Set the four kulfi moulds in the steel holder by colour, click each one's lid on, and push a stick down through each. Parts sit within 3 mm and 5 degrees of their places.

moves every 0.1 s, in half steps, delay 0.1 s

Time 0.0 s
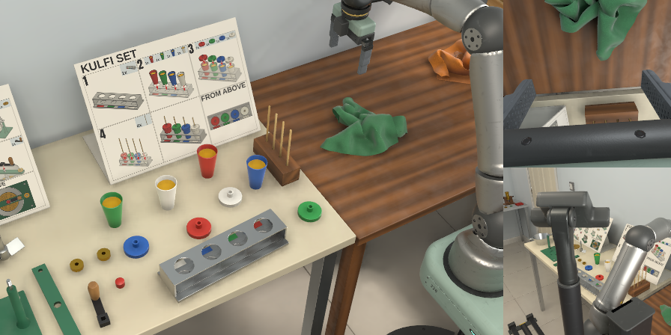C546 R569768603500600500550500413110e620695529

hold
B504500500
B514500500
B528500500
B541500500
B551500500
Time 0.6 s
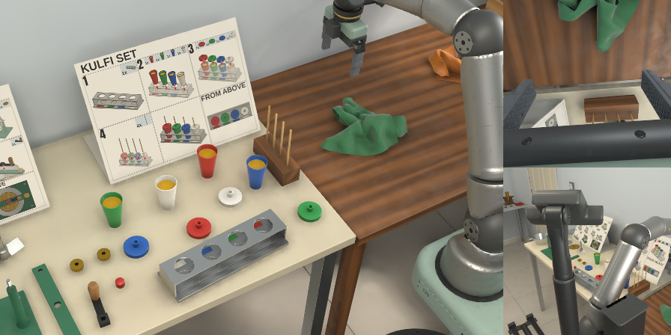C546 R562768599500600500550500413110e614695526

B557500500
B560500500
B560500500
B557500500
B550500500
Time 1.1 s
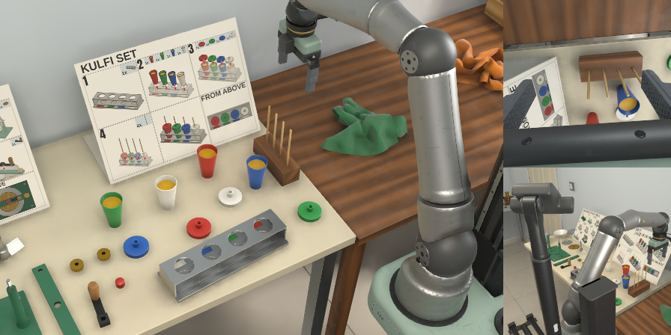C546 R534768583500600500550500413110e588695511

B541500499
B528500499
B515500500
hold
hold
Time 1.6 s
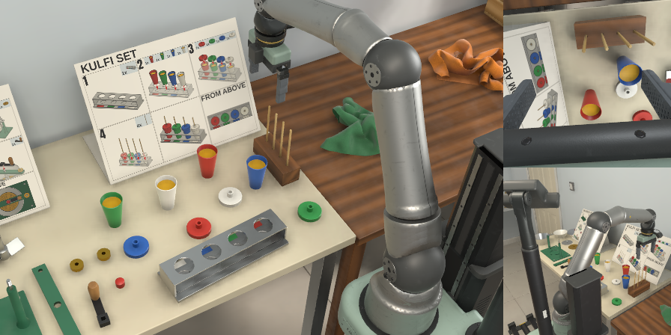C546 R520768575500600500550500413110e570695501

hold
hold
hold
hold
R498518484500502500462
R493538465500506500500
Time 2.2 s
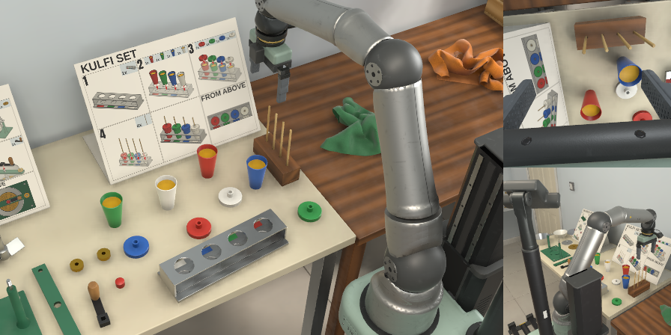C546 R520768575500600500550500413110e571695501

R491556449500512500500
R488568439500518500500
R489574435500520500500
R489574435500520500500
R491574440500520500500
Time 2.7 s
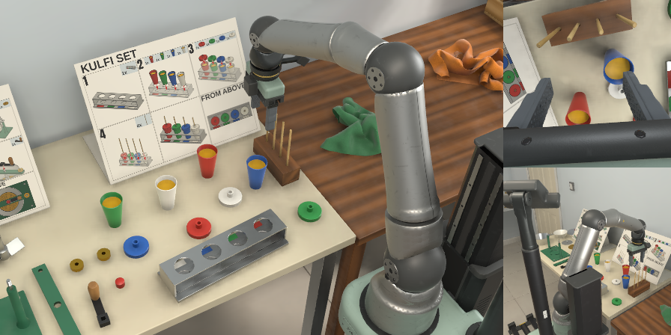C546 R517784561500600500538500408072e570692495

R490572447500518500500
R492558461500512500500
R496540476
R499522490
R499506498
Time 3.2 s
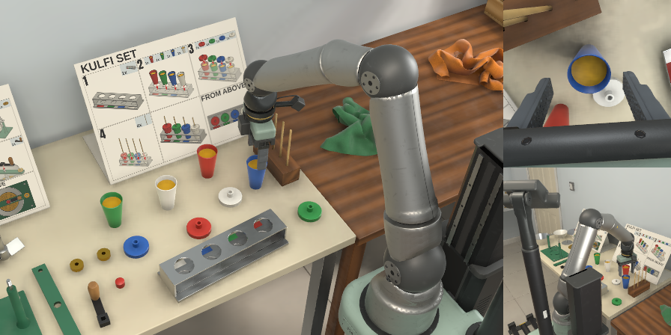C546 R515801549500600500526500403072e567693494

hold
hold
R500520500
R502540501
R501540502
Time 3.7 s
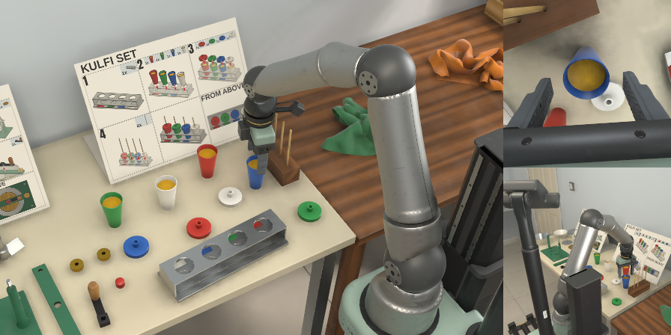C546 R515805548500600500526500403072e566693494

R500526500
R500514500
hold
hold
R500500500500500500467
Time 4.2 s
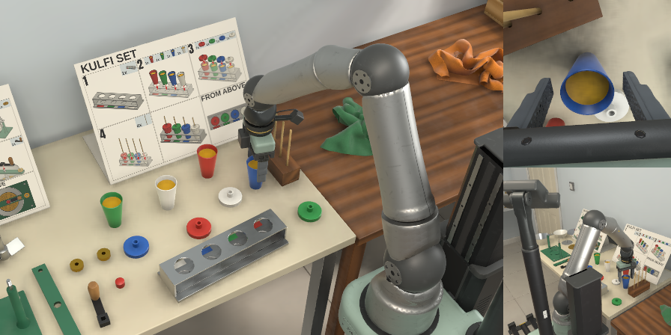C546 R515810549500600500526500403072e564695497

hold
hold
hold
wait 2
R494478483500502500500
R487456464500504500500
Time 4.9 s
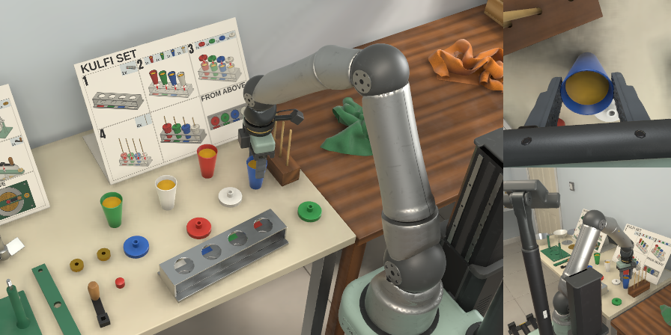C546 R515810548500600500526500403049e564695497

R476450438500508500500
R469454419498512501500
R463460406499512498500
R462466402499512498500
R462472402498514501500
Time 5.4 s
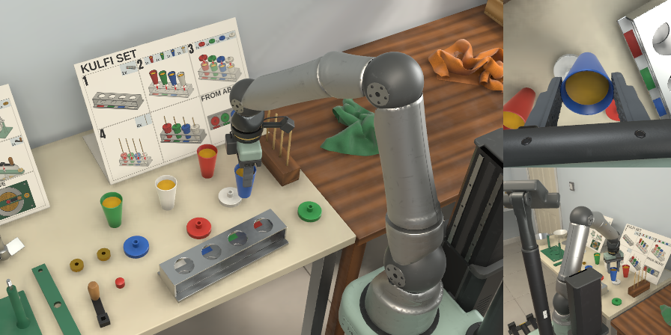C546 R507798528500600500517500401049e567689484

R462476400498514501500
R462480400500512500500
R462484400500512500500
R462488400498512501500
R463492406498510501500
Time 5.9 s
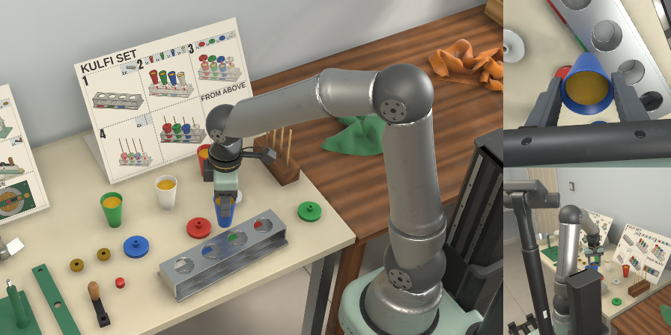C546 R497792501500600500504500400049e569686473

R471500427500506500500
R481506451500504500500e490502503
R490506476
hold
R500500500
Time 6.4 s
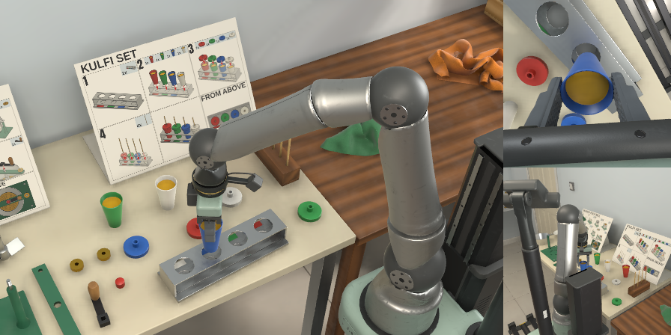C546 R491792486500600500499500400049e566686471

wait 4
R501500502
hold
hold
hold
R502516499
R502534501
R501546502
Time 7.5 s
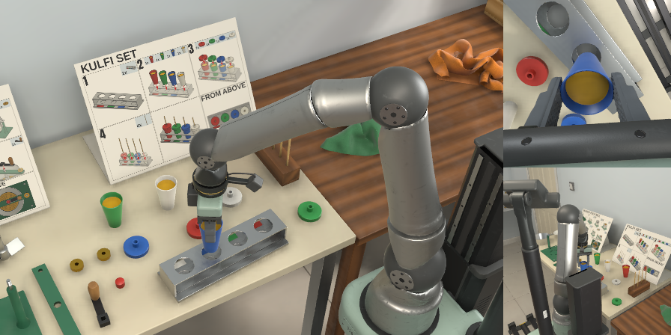C546 R491794486500600500499500400049e566687471

R500550500
R500546500
R500536500
R500522500
R500512500
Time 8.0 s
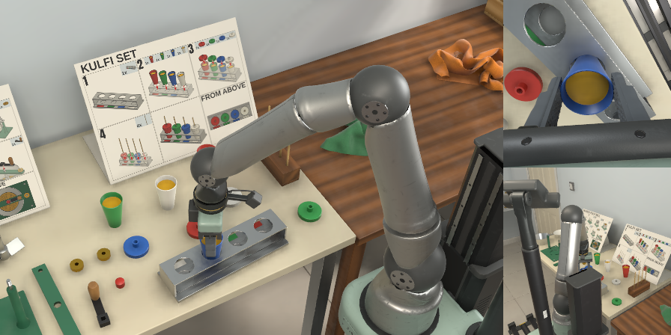C546 R491806487500600500499500400049e559689475

R500506500
hold
hold
R500500500500500500512
hold
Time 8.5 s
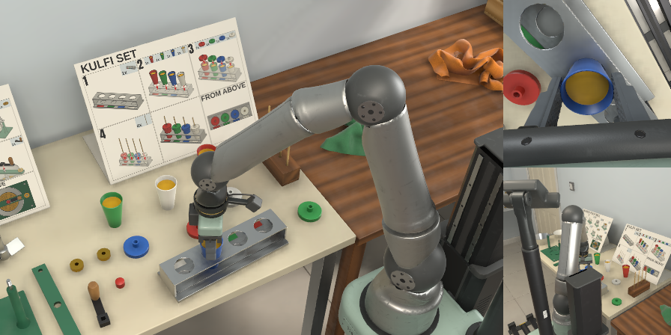C546 R491808487500600500499500400049e558690475

hold
hold
R500496500
R500478500
R499458502
R491438515
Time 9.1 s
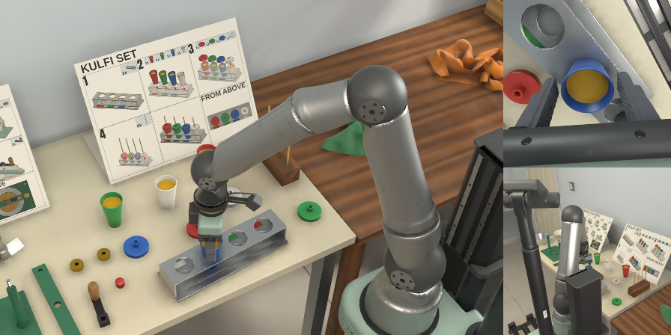C546 R491806487500600500499500400061e560689474

R479432530
R465446555
R451468575500500500511
R444490585
R442506585
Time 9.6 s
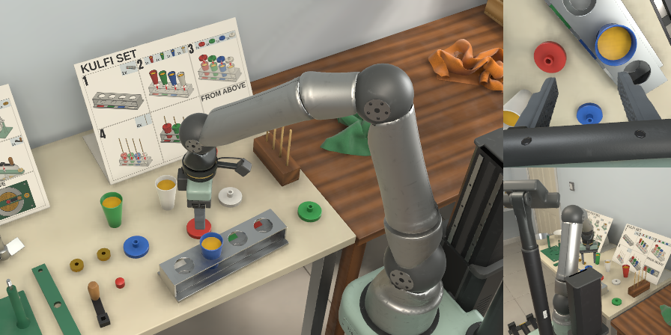C546 R484791498500600500500500400072e560689476

R442518587e447540557
R444524585e449544559
R446528580
R451534573
R465534555
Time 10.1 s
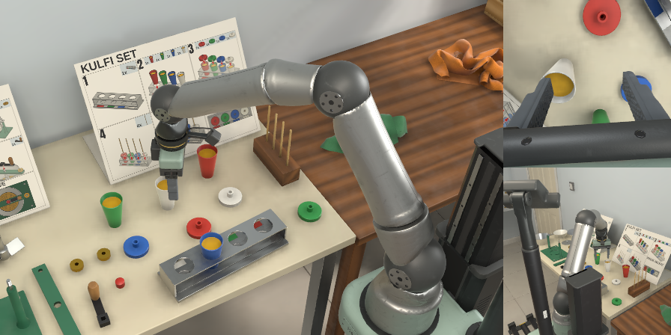C546 R468796521500600500500500400072e545701491

R478528535
R489514515
R497506505
hold
hold
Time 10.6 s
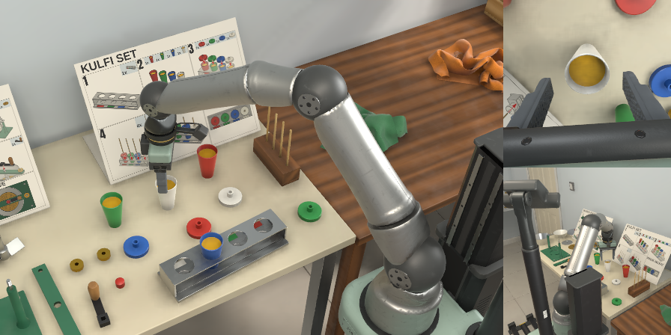C546 R463802530500600500500500400072e539707497

R502522499
R504542499
R502542499
R502528499
R500514500
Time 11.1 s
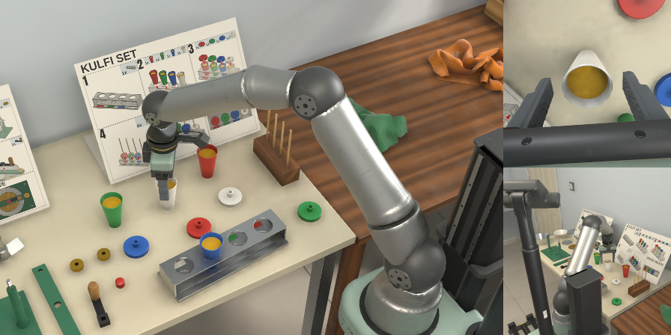C546 R463808530500600500500500400072e538709498

hold
hold
R500500500500500500467
hold
hold
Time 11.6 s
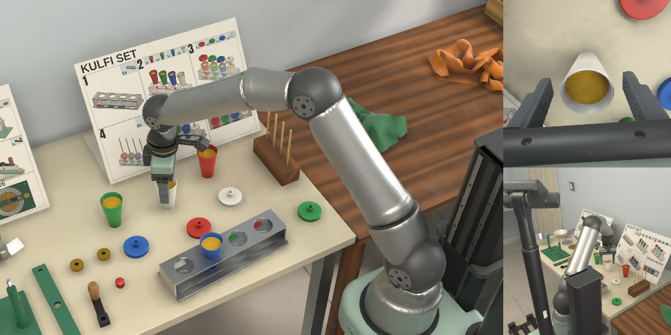C546 R463810530500600500500500400070e537710498

hold
hold
hold
R506480482
R510462460500504500500
R518452433502506499500
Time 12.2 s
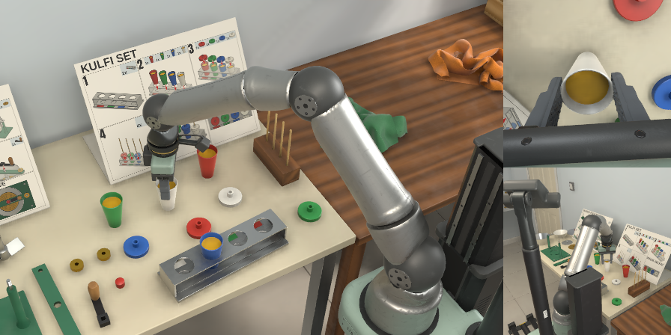C546 R464807527500600500499500400048e538708497

R522454416500508500500
R526458402500510500500
R526464400500512500500
R525470398499512498500e538468455
R527472398498510499500
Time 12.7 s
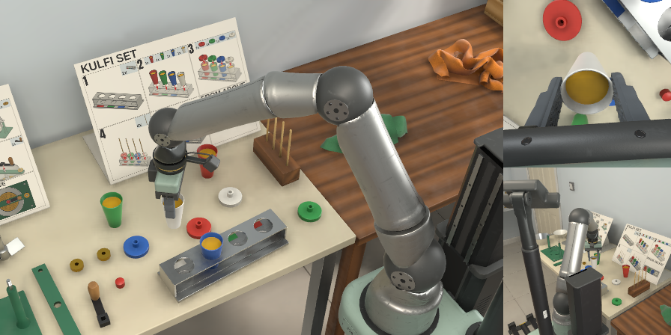C546 R470796503499600501490501401048e547696483

R526478402498510501500
R525484405500508500500
R520494425499506498500
R514502449
R506504476
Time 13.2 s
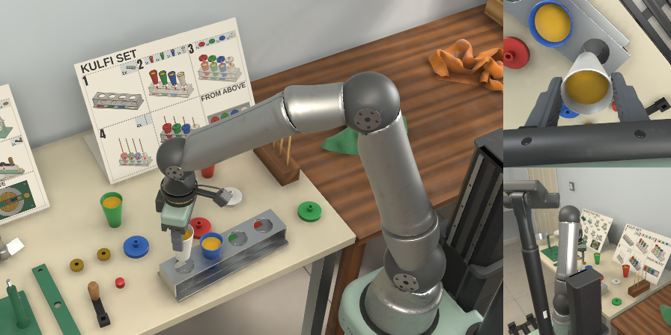C546 R477792479500600501482501402048e556690472

hold
hold
hold
R500516500
R499534502
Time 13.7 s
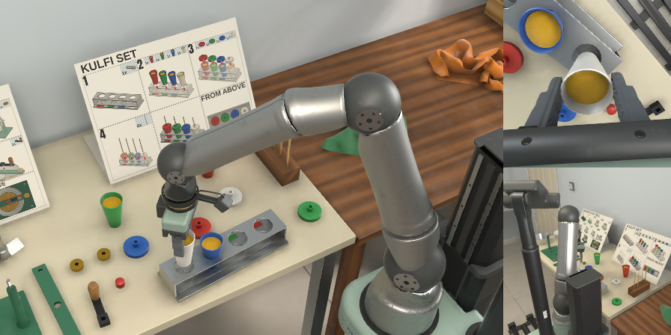C546 R477793477500600500482500402048e556690471

R499546502
R500550500
R502546499
R501534502
R500522500
